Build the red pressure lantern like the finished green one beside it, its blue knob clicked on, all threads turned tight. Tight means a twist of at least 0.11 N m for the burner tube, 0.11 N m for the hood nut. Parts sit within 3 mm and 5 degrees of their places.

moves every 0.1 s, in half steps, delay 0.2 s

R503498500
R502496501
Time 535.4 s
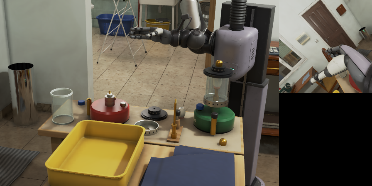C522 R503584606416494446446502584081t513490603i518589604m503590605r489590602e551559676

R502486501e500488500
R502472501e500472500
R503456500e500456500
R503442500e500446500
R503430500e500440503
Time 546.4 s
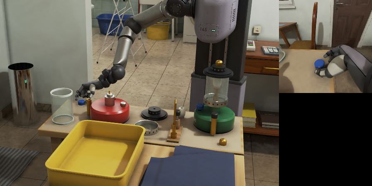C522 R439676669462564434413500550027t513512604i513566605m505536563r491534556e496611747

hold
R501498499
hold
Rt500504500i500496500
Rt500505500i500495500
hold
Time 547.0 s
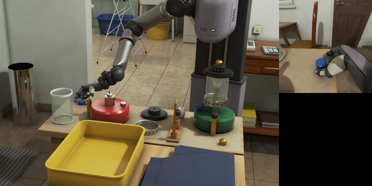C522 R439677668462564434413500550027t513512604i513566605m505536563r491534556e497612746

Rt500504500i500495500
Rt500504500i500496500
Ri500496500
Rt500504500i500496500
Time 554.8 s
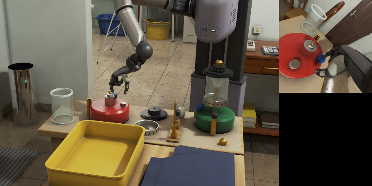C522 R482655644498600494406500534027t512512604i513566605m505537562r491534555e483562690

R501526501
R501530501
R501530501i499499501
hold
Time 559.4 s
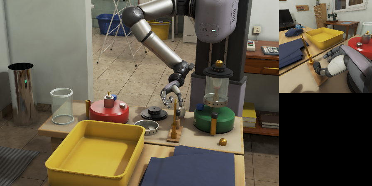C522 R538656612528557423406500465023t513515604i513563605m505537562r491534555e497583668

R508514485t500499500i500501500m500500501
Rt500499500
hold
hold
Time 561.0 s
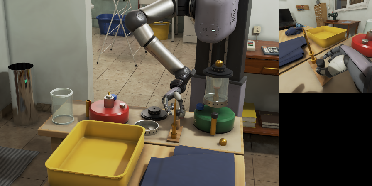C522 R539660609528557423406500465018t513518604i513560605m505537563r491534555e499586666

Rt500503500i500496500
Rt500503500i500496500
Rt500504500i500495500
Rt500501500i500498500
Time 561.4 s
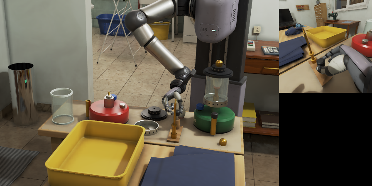C522 R539660609528557423406500465012t513521604i513556605m505537563r491534555e499586666

Rt500505499i500494498m500500499r500500499
Rt500510498i501491497m500500497r500500497
Rt500511497i501490497
Rt501512497i502489497m500500497
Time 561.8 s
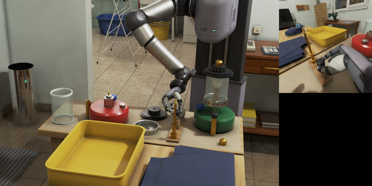C522 R539660609528557423406500465011t513522604i513554605m505537562r491534554e499586666

Rt501512497m500500497r500500498
Rr500500498
Rm500500497r500500498
Rt500510498i501491498r500500498
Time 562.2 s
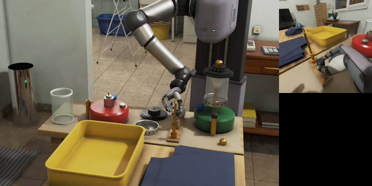C522 R539660609528557423406500465010t513523604i513554605m505537558r491534551e499586666

Rt500506499i500494499m500500497r500501498
R501488499t500505499i500495499
R501470499m500500499
R501448499m500500501r500500501
R501428501
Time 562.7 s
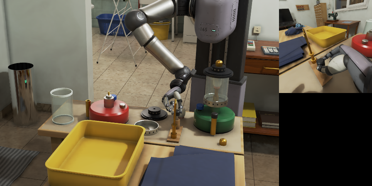C522 R539659608528557423406500465011t513522605i513554606m506537555r491535549e498585666

R489420503500502500500
R466418507500506500500
R434430513500512500500
R405446519500516500500
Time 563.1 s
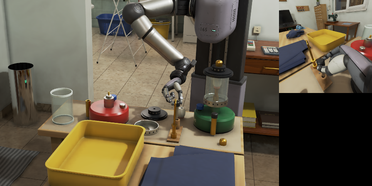C522 R537647609527558423406500466011t512522605i513554606m506537555r491535550e495576669

R382460523500520500500e446464589
R372468525500522500500e447468597
R370470527500522500500
R368470529499522501500
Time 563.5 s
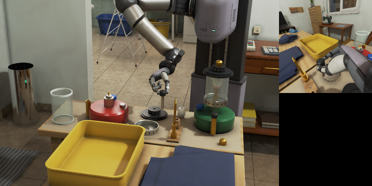C522 R519640612520558421403500476011t512522605i513554606m506537556r491535550e486569682

R370470530499522501500
R370470530500522500500
R371472532500524500500
R371474534500524500500
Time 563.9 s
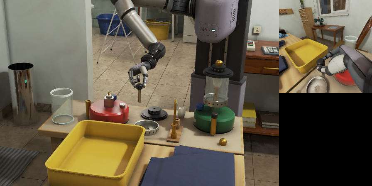C522 R497635616510557419401500488011t512522605i513554606m506537556r491535550e481564698

R372480540500524500500
R373488547500522500500
R378500557500522500500
R384512568500524500500e500536589
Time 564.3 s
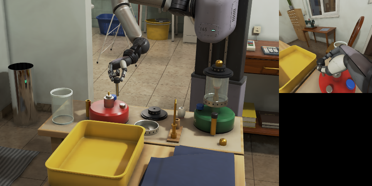C522 R476632622500557418400500500011t512522605i513554606m506537556r491535550e479563713

R394524572500522500500e503538583
R406534571500520500500e505538569
R428540559500516500500
R454546539
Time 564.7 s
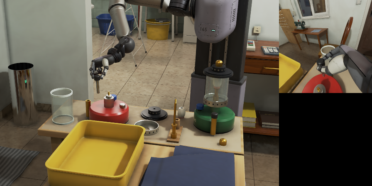C522 R457635633490557419401500513011t512522605i513554606m506537556r491535550e479569726

R477540520
hold
R499510501
hold
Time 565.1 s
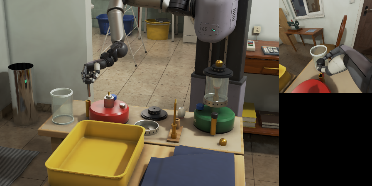C522 R451641638487557419401500517011t512522605i513554606m506537556r491535550e479571728

hold
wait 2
R501498490
R498498482
R497498476
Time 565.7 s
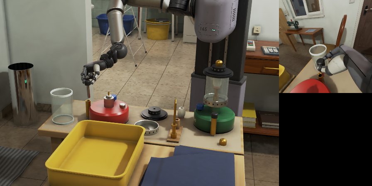C522 R451642638486557419401500517011t512522605i513554606m506537556r491535550e479571727

R499498477
R501498484
hold
hold
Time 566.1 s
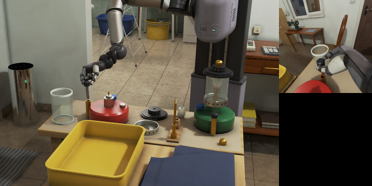C522 R451642635487557419401500517011t512522605i513554606m506537556r491535550e478570722

hold
R506502503497500506500
R510506504496500510500
R511514502
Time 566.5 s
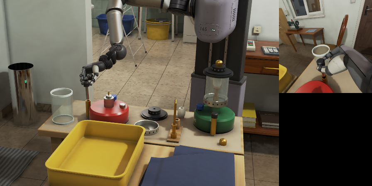C522 R450642634486557419401500517011t512522605i513554606m506537556r491535550e478570721

R507518501497500506500
R504526501
R503532500
R503548500
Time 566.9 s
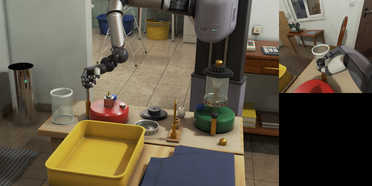C522 R451645635484555418402496517011t512522605i513554606m506537556r491535550e478571719

R503558500
R503560500
R503552500
R503534500
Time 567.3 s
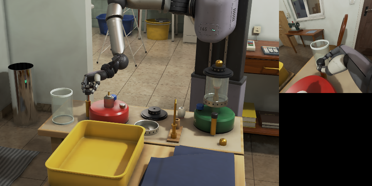C522 R451653635484555418402496517011t512522605i513554606m506537556r491535550e478574712

R503518500
hold
hold
hold
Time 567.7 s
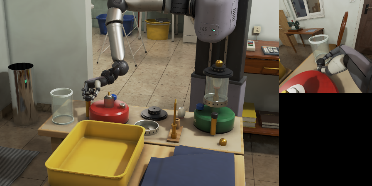C522 R452658635484555418402496517011t512522605i513554606m506537556r491535550e478576709

Rt501504499i501496499
R501498501500498500500t500501500i500499500
Rt500499500i500501500
R501498501500500500500t500498500i500502500
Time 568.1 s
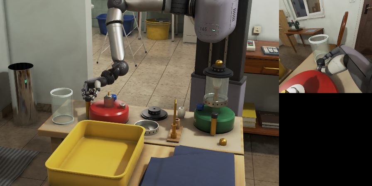C522 R452658635484555418401496517011t512522605i513555606m506537556r491535550e478576709

Rt500497500i500503500
Rt500496500i500504500
R505490507t500494500i500508500m500499502r500499503
R505482515t500496500i500506500m500500505r500499504
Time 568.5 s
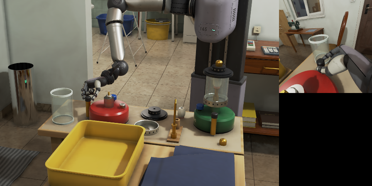C522 R452658635484555418401496517015t512520605i513557606m506537556r491535550e478576709

R506470527m500500505r500499504
R509464535m500500504r500500503
R509464532i500500499
R508470527
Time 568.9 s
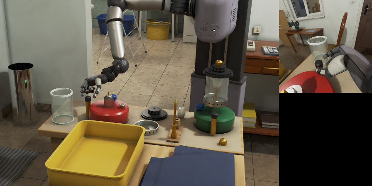C522 R452654638484555418401496517022t512515605i513564606m506536561r491534554e478574715

R506480517m500500501r500500501
hold
hold
hold
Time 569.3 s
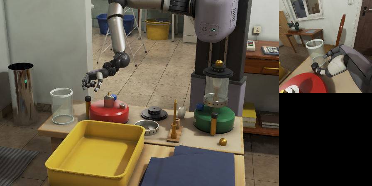C522 R453650642484555418401496517022t512515605i513564605m506536562r491534555e478573722

hold
Rt501499500i500501501m500500501
Rt500494501i501508502m499501510
Rt500485501i504516501m498511528
Rt500478499i505520499m499535539
Rt501480498i505517498m500547531
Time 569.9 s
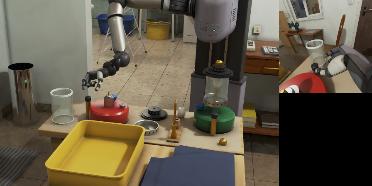C522 R453650642484555418401496517033t512509606i514572607m505537574r491534556e478573722

Ri504510498m501543515
hold
hold
hold
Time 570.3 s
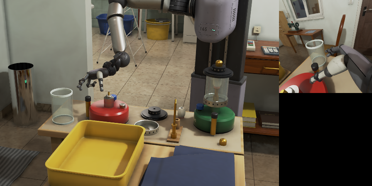C522 R453650642484555418401496517081t513490603i519588605m505586606r491534556e478573722

R527492494501504501500t499512501i500492501m501492499
R552484490503506500500t499517502i500488501m501489500
R587474482504510498500t500515501i500488500m500489500
R612468478504514498500t500511500i500490500m500488500
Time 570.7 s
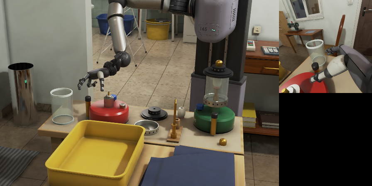C522 R456650641483555419402496518070t512499605i519581606m505582605r491534556e478573721

R632470471506516497500t500510500i500489500m500488500
R640476468507516495500t500512500i500488500m500488500
R644484463507516495500t500511500i500489500m500488500
R647494460507516495500t500504500i500494500m500494500
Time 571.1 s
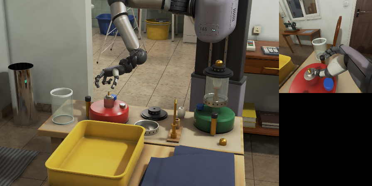C522 R474645637477558422404497526042t513513605i520567606m505568605r491534556e478571709

R645506456507516495500t500505499i500497500m500496499r500500499e543540355
R638520449507518495500t500502500i500496500m500497500r501500500e558556358
R616546438507520495500t500504499i500497499m500497499r501500500e569572371
R584570428507522495500t501512497i500493498m500493498r500500498
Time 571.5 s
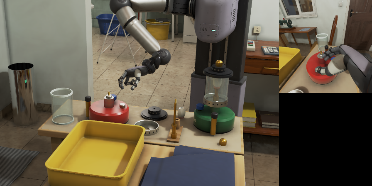C522 R497646630472561426406498535028t513520604i519560606m505560605r492534555e484576686

R540588426508522494500t500502500i500499500m500499500r499500500
R502594432507518495500t501508498i500496499m500497499r499500499
R479584446506514497500t500496501i500501501m500501501r500500501
R474566460503510497500t500503499i500499500m500498500
